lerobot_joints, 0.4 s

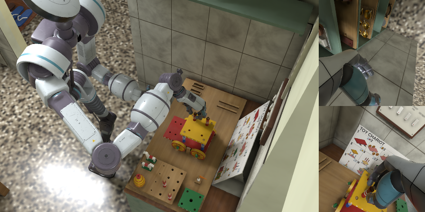R joints 83 36 -78 114 40 -92 81, 674 -42 1089, 3 -1 -100, 99 -14 3, 18, tips 21 39 153, 34 77 154, 9 77 154. L joints -4 2 -17 107 132 100 156, 332 275 712, -44 83 -34, -71 -9 70, 56, tips 22 -19 153, 30 -96 155, 6 -96 154. Torso joints 557. Base. Camera 834 -949 2585, -19 50 -84, 95 31 -3
{"right_j1.pos": 83.0, "right_j2.pos": 35.7, "right_j3.pos": -78.1, "right_j4.pos": 113.6, "right_j5.pos": 40.1, "right_j6.pos": -91.9, "right_j7.pos": 80.7, "right_grip.pos": 15, "right_thumb_x.pos": 20.7, "right_thumb_y.pos": 38.7, "right_thumb_z.pos": 152.8, "right_index_x.pos": 33.7, "right_index_y.pos": 77.0, "right_index_z.pos": 154.0, "right_middle_x.pos": 8.9, "right_middle_y.pos": 77.4, "right_middle_z.pos": 154.3, "left_j1.pos": -4.0, "left_j2.pos": 2.4, "left_j3.pos": -16.7, "left_j4.pos": 106.5, "left_j5.pos": 132.4, "left_j6.pos": 99.5, "left_j7.pos": 156.3, "left_grip.pos": 47, "left_thumb_x.pos": 21.5, "left_thumb_y.pos": -19.3, "left_thumb_z.pos": 153.4, "left_index_x.pos": 29.6, "left_index_y.pos": -95.7, "left_index_z.pos": 154.9, "left_middle_x.pos": 6.2, "left_middle_y.pos": -96.3, "left_middle_z.pos": 154.5, "t1.pos": 556.9, "forward.pos": 0.0, "left.pos": 0.0, "turn_left.pos": 0.0}

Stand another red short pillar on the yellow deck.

{"right_j1.pos": 85.4, "right_j2.pos": 36.1, "right_j3.pos": -76.7, "right_j4.pos": 114.4, "right_j5.pos": 42.9, "right_j6.pos": -93.7, "right_j7.pos": 80.1, "right_grip.pos": 16, "right_thumb_x.pos": 20.9, "right_thumb_y.pos": 38.3, "right_thumb_z.pos": 152.8, "right_index_x.pos": 33.6, "right_index_y.pos": 77.8, "right_index_z.pos": 154.5, "right_middle_x.pos": 8.8, "right_middle_y.pos": 78.5, "right_middle_z.pos": 154.2, "left_j1.pos": -4.0, "left_j2.pos": 2.4, "left_j3.pos": -16.7, "left_j4.pos": 106.6, "left_j5.pos": 132.4, "left_j6.pos": 99.5, "left_j7.pos": 156.3, "left_grip.pos": 47, "left_thumb_x.pos": 21.6, "left_thumb_y.pos": -19.5, "left_thumb_z.pos": 153.4, "left_index_x.pos": 29.6, "left_index_y.pos": -95.8, "left_index_z.pos": 154.8, "left_middle_x.pos": 6.2, "left_middle_y.pos": -96.4, "left_middle_z.pos": 154.5, "t1.pos": 556.6, "forward.pos": 0.0, "left.pos": 0.0, "turn_left.pos": 0.0}
